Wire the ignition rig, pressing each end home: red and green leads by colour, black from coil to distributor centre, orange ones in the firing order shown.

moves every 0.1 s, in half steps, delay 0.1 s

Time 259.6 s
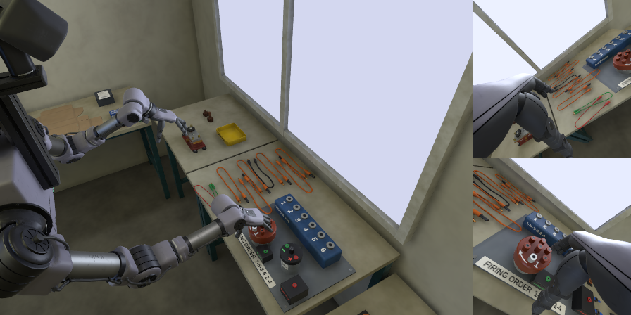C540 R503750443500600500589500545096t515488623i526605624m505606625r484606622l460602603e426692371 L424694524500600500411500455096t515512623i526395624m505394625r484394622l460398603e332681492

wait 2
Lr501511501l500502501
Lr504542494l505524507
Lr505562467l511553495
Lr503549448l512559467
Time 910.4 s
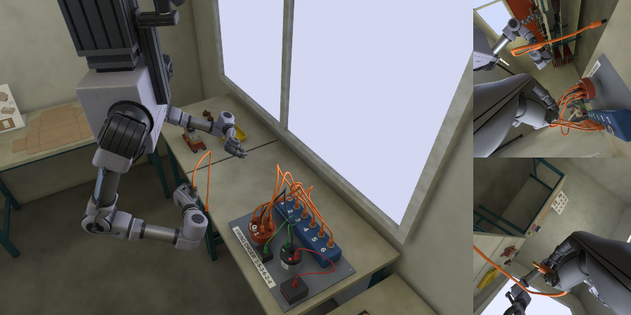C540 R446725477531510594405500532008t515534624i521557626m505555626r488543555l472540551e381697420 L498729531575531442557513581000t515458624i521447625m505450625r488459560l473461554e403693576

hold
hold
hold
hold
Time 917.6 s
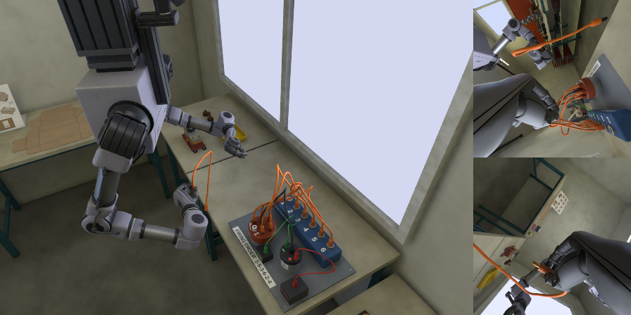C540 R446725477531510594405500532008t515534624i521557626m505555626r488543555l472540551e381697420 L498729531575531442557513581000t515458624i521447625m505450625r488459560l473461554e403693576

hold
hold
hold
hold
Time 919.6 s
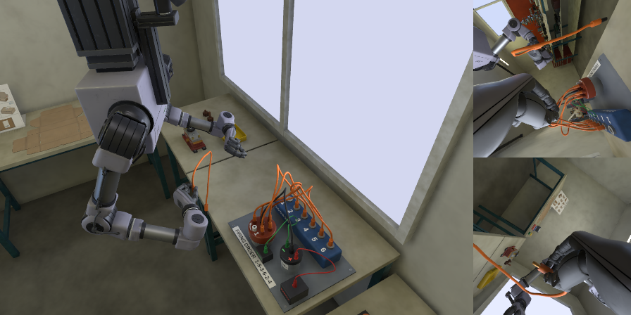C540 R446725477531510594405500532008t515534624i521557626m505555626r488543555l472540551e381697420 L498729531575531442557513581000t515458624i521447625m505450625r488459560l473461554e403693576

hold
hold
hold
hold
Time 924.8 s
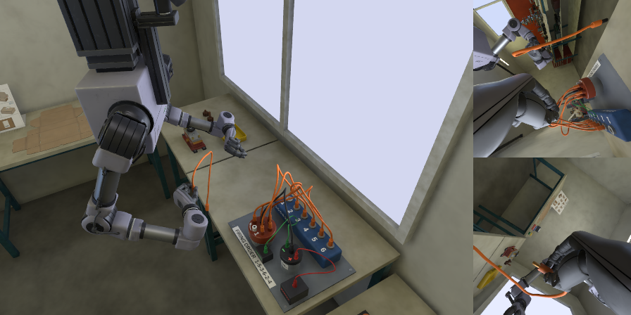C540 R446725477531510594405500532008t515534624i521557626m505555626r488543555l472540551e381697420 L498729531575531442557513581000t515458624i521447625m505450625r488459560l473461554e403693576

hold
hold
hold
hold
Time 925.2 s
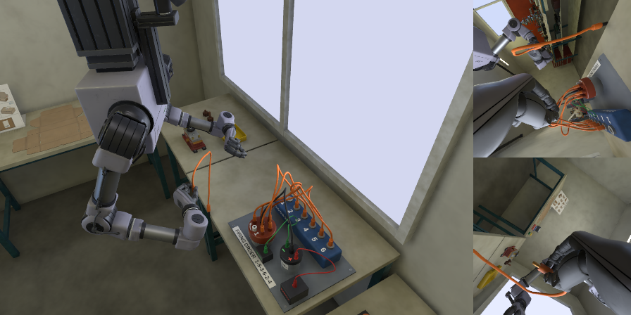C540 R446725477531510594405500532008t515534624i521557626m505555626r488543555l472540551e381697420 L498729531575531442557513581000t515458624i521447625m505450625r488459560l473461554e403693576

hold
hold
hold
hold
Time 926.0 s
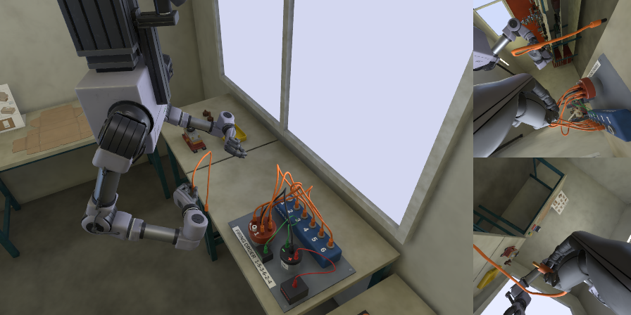C540 R446725477531510594405500532008t515534624i521557626m505555626r488543555l472540551e381697420 L498729531575531442557513581000t515458624i521447625m505450625r488459560l473461554e403693576

hold
hold
hold
hold
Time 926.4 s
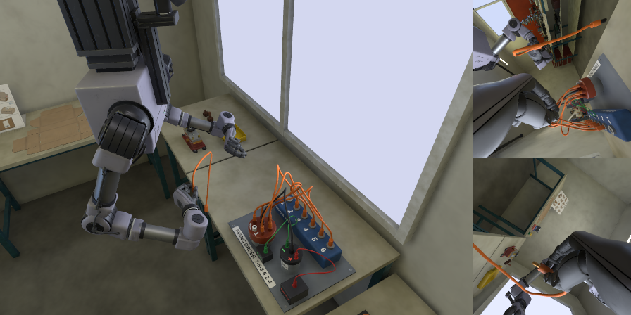C540 R446725477531510594405500532008t515534624i521557626m505555626r488543555l472540551e381697420 L498729531575531442557513581000t515458624i521447625m505450625r488459560l473461554e403693576

hold
hold
hold
hold
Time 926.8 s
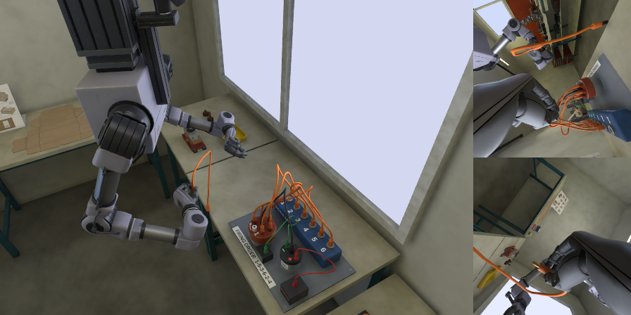C540 R446725477531510594405500532008t515534624i521557626m505555626r488543555l472540551e381697420 L498729531575531442557513581000t515458624i521447625m505450625r488459560l473461554e403693576

hold
hold
hold
hold
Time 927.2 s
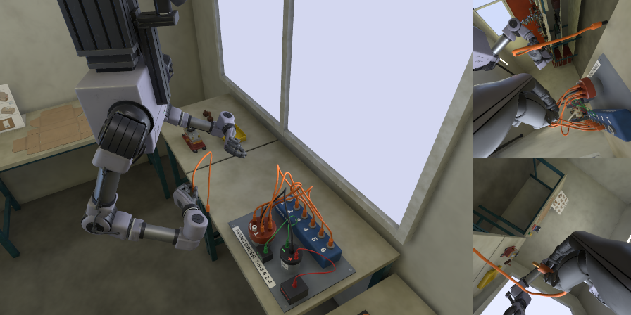C540 R446725477531510594405500532008t515534624i521557626m505555626r488543555l472540551e381697420 L498729531575531442557513581000t515458624i521447625m505450625r488459560l473461554e403693576

hold
hold
hold
hold
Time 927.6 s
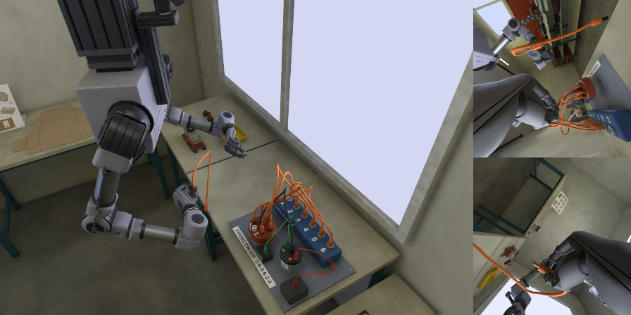C540 R446725477531510594405500532008t515534624i521557626m505555626r488543555l472540551e381697420 L498729531575531442557513581000t515458624i521447625m505450625r488459560l473461554e403693576

hold
hold
hold
hold
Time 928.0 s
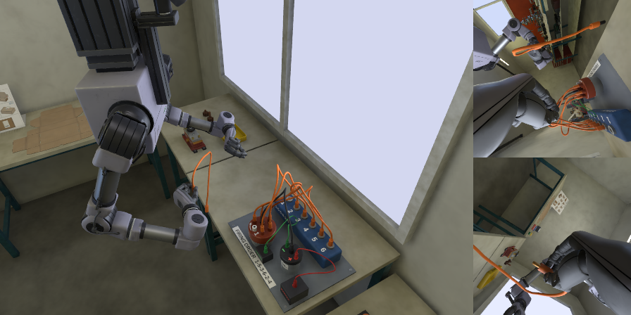C540 R446725477531510594405500532008t515534624i521557626m505555626r488543555l472540551e381697420 L498729531575531442557513581000t515458624i521447625m505450625r488459560l473461554e403693576

hold
hold
hold
hold
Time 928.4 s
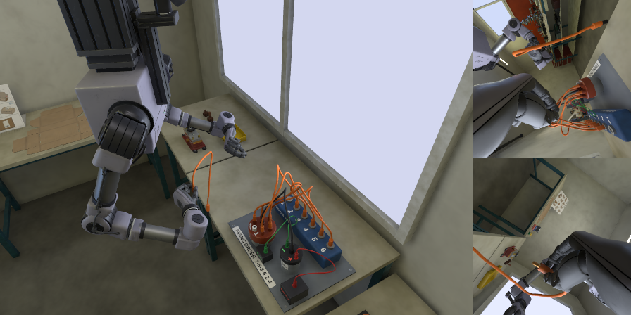C540 R446725477531510594405500532008t515534624i521557626m505555626r488543555l472540551e381697420 L498729531575531442557513581000t515458624i521447625m505450625r488459560l473461554e403693576

hold
hold
hold
hold
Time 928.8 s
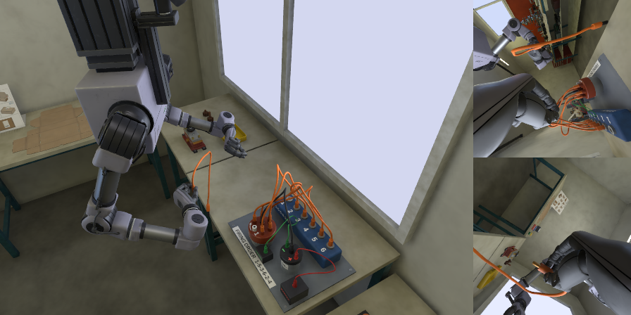C540 R446725477531510594405500532008t515534624i521557626m505555626r488543555l472540551e381697420 L498729531575531442557513581000t515458624i521447625m505450625r488459560l473461554e403693576

hold
hold
hold
hold
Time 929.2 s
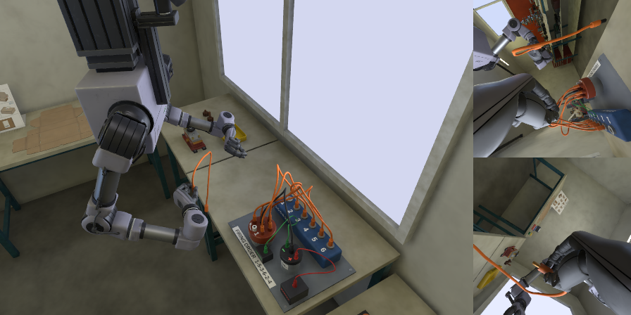C540 R446725477531510594405500532008t515534624i521557626m505555626r488543555l472540551e381697420 L498729531575531442557513581000t515458624i521447625m505450625r488459560l473461554e403693576

hold
hold
hold
hold
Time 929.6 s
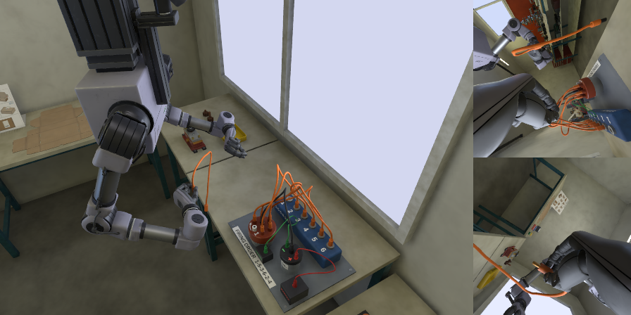C540 R446725477531510594405500532008t515534624i521557626m505555626r488543555l472540551e381697420 L498729531575531442557513581000t515458624i521447625m505450625r488459560l473461554e403693576

hold
hold
hold
hold
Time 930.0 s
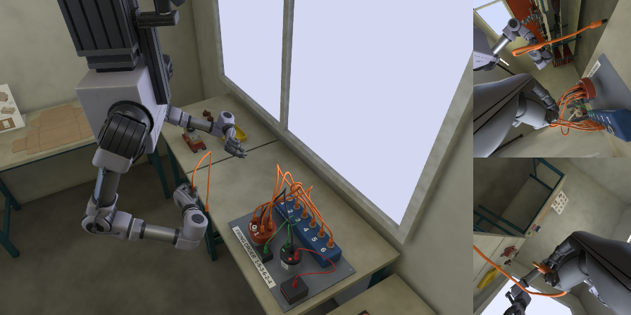C540 R446725477531510594405500532008t515534624i521557626m505555626r488543555l472540551e381697420 L498729531575531442557513581000t515458624i521447625m505450625r488459560l473461554e403693576

hold
hold
hold
hold
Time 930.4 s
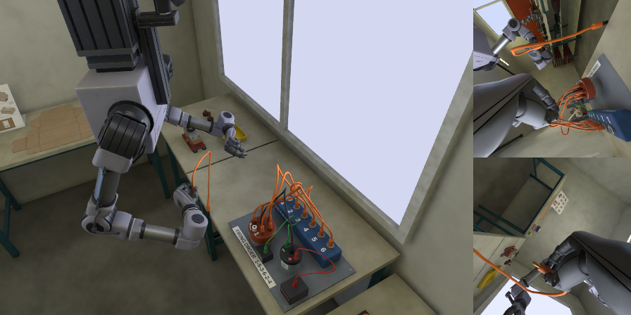C540 R446725477531510594405500532008t515534624i521557626m505555626r488543555l472540551e381697420 L498729531575531442557513581000t515458624i521447625m505450625r488459560l473461554e403693576

hold
hold
hold
hold
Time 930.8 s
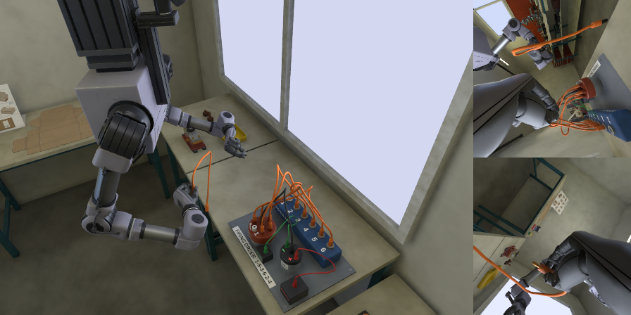C540 R446725477531510594405500532008t515534624i521557626m505555626r488543555l472540551e381697420 L498729531575531442557513581000t515458624i521447625m505450625r488459560l473461554e403693576

hold
hold
hold
hold
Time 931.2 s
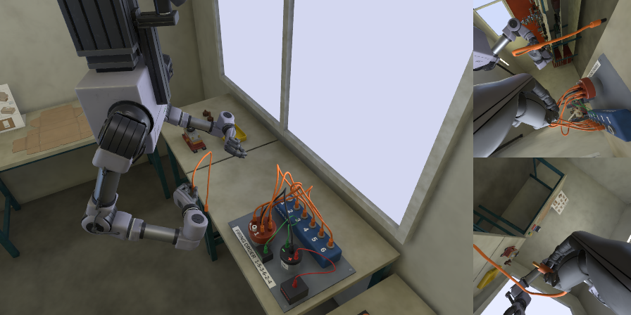C540 R446725477531510594405500532008t515534624i521557626m505555626r488543555l472540551e381697420 L498729531575531442557513581000t515458624i521447625m505450625r488459560l473461554e403693576

hold
hold
hold
hold
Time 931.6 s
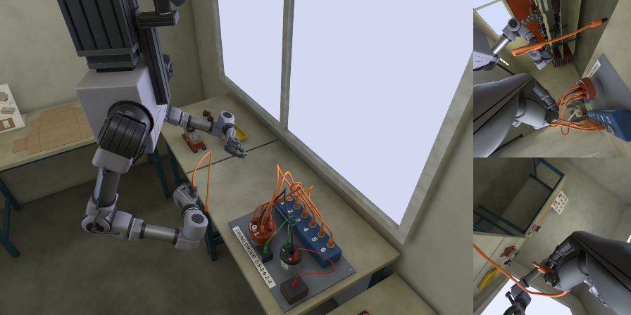C540 R446725477531510594405500532008t515534624i521557626m505555626r488543555l472540551e381697420 L498729531575531442557513581000t515458624i521447625m505450625r488459560l473461554e403693576

hold
hold
hold
hold
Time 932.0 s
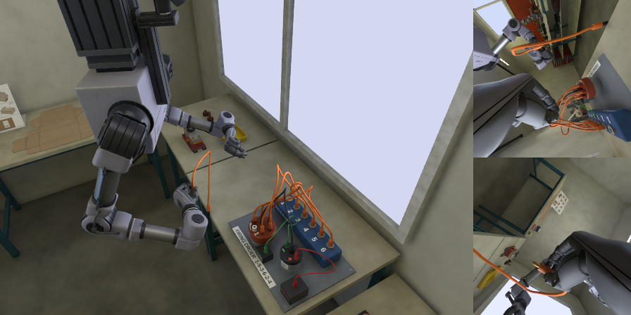C540 R446725477531510594405500532008t515534624i521557626m505555626r488543555l472540551e381697420 L498729531575531442557513581000t515458624i521447625m505450625r488459560l473461554e403693576

hold
hold
hold
hold
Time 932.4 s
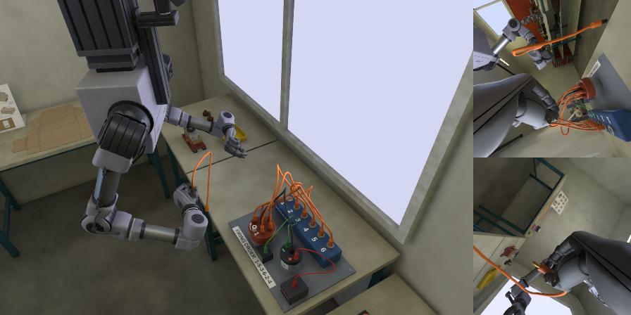C540 R446725477531510594405500532008t515534624i521557626m505555626r488543555l472540551e381697420 L498729531575531442557513581000t515458624i521447625m505450625r488459560l473461554e403693576

hold
hold
hold
hold
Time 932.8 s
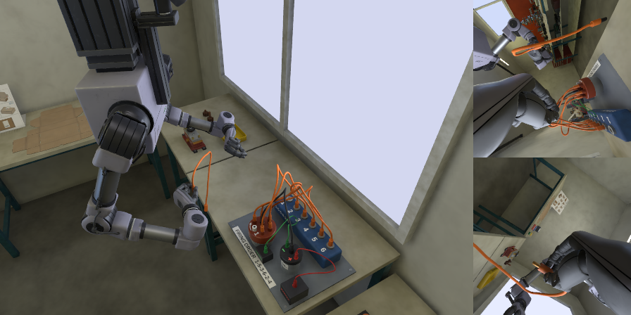C540 R446725477531510594405500532008t515534624i521557626m505555626r488543555l472540551e381697420 L498729531575531442557513581000t515458624i521447625m505450625r488459560l473461554e403693576

hold
hold
hold
hold
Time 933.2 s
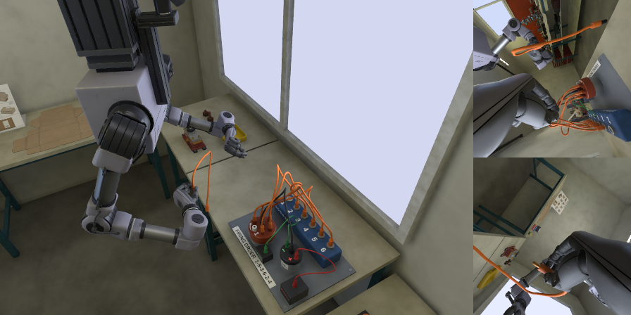C540 R446725477531510594405500532008t515534624i521557626m505555626r488543555l472540551e381697420 L498729531575531442557513581000t515458624i521447625m505450625r488459560l473461554e403693576

hold
hold
hold
hold
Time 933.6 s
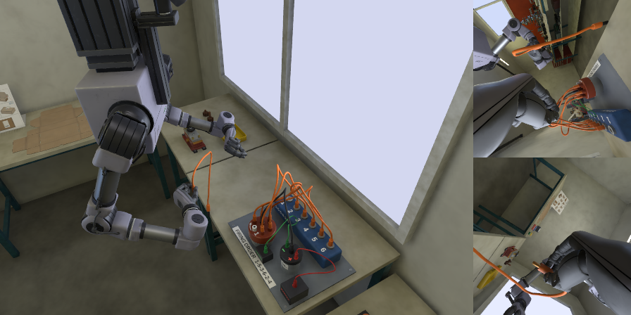C540 R446725477531510594405500532008t515534624i521557626m505555626r488543555l472540551e381697420 L498729531575531442557513581000t515458624i521447625m505450625r488459560l473461554e403693576

hold
hold
hold
hold
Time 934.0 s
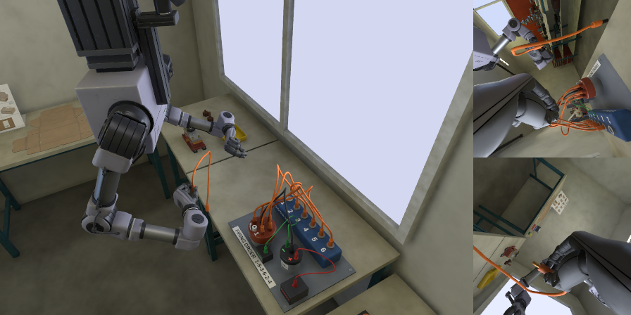C540 R446725477531510594405500532008t515534624i521557626m505555626r488543555l472540551e381697420 L498729531575531442557513581000t515458624i521447625m505450625r488459560l473461554e403693576

hold
hold
hold
hold
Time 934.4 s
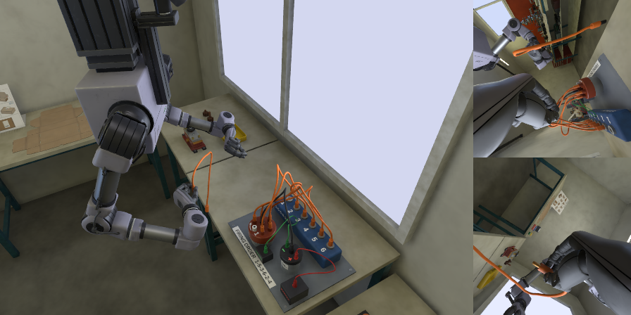C540 R446725477531510594405500532008t515534624i521557626m505555626r488543555l472540551e381697420 L498729531575531442557513581000t515458624i521447625m505450625r488459560l473461554e403693576

hold
hold
hold
hold
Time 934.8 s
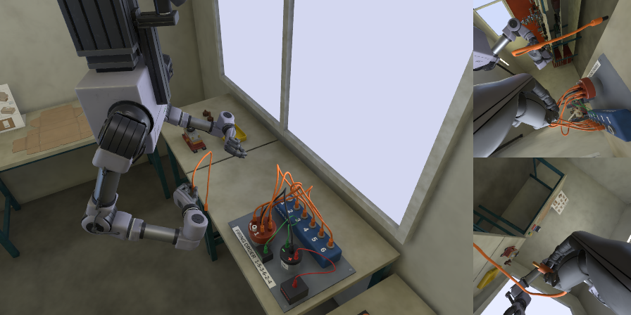C540 R446725477531510594405500532008t515534624i521557626m505555626r488543555l472540551e381697420 L498729531575531442557513581000t515458624i521447625m505450625r488459560l473461554e403693576

hold
hold
hold
hold
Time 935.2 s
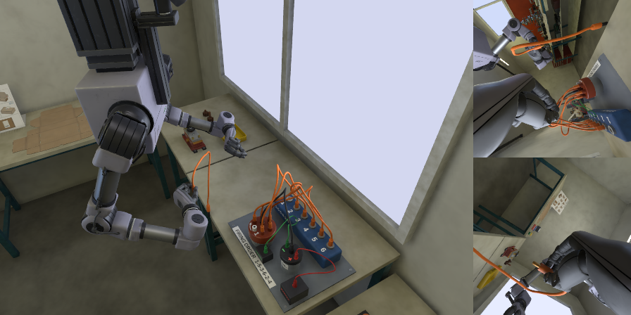C540 R446725477531510594405500532008t515534624i521557626m505555626r488543555l472540551e381697420 L498729531575531442557513581000t515458624i521447625m505450625r488459560l473461554e403693576

hold
hold
hold
hold
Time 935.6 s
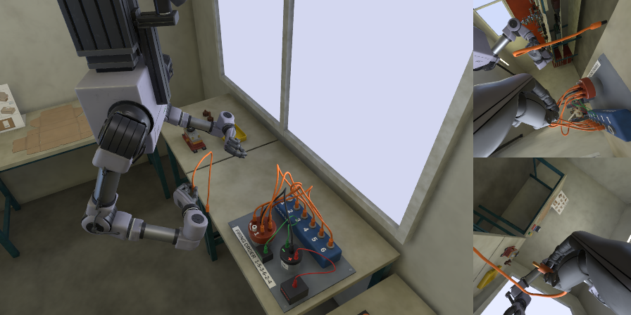C540 R446725477531510594405500532008t515534624i521557626m505555626r488543555l472540551e381697420 L498729531575531442557513581000t515458624i521447625m505450625r488459560l473461554e403693576

hold
hold
hold
hold
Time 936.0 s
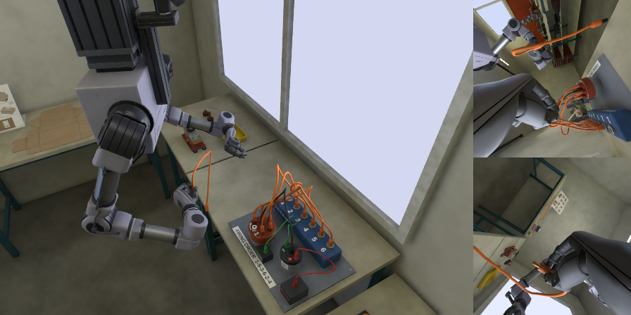C540 R446725477531510594405500532008t515534624i521557626m505555626r488543555l472540551e381697420 L498729531575531442557513581000t515458624i521447625m505450625r488459560l473461554e403693576

hold
hold
hold
hold
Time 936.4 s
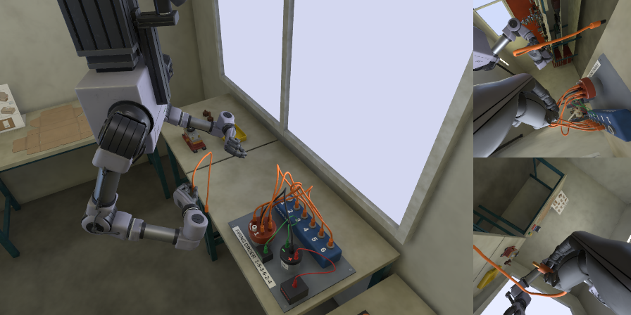C540 R446725477531510594405500532008t515534624i521557626m505555626r488543555l472540551e381697420 L498729531575531442557513581000t515458624i521447625m505450625r488459560l473461554e403693576

hold
hold
hold
hold
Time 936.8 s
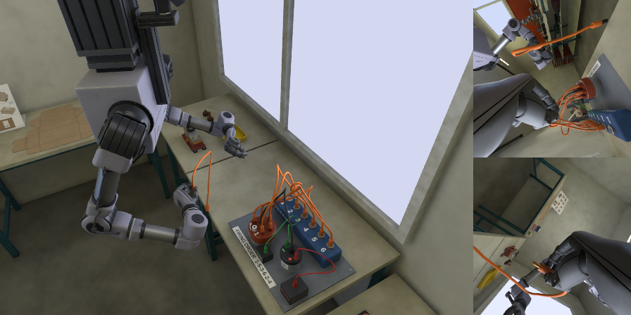C540 R446725477531510594405500532008t515534624i521557626m505555626r488543555l472540551e381697420 L498729531575531442557513581000t515458624i521447625m505450625r488459560l473461554e403693576

hold
hold
hold
hold
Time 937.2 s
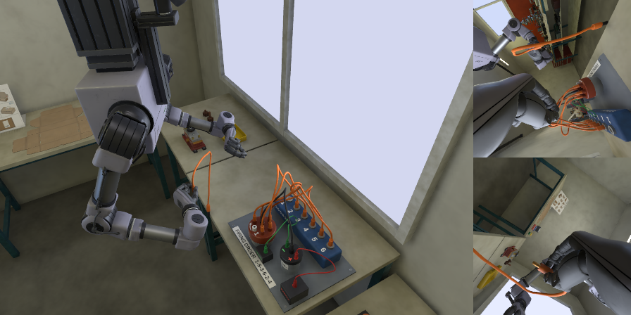C540 R446725477531510594405500532008t515534624i521557626m505555626r488543555l472540551e381697420 L498729531575531442557513581000t515458624i521447625m505450625r488459560l473461554e403693576

hold
hold
hold
hold
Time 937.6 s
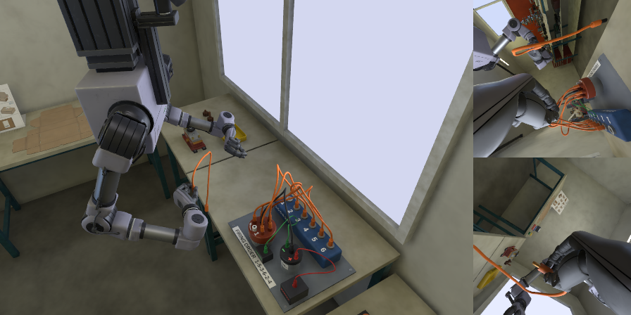C540 R446725477531510594405500532008t515534624i521557626m505555626r488543555l472540551e381697420 L498729531575531442557513581000t515458624i521447625m505450625r488459560l473461554e403693576

hold
hold
hold
hold
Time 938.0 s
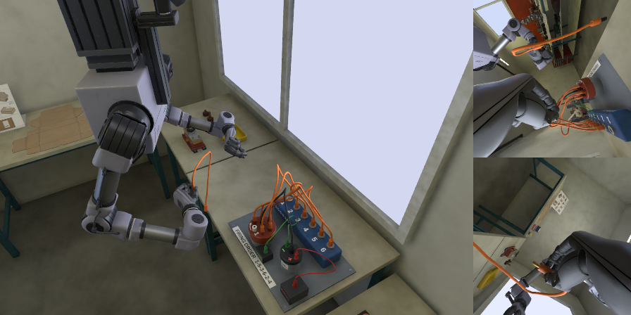C540 R446725477531510594405500532008t515534624i521557626m505555626r488543555l472540551e381697420 L498729531575531442557513581000t515458624i521447625m505450625r488459560l473461554e403693576

hold
hold
hold
hold
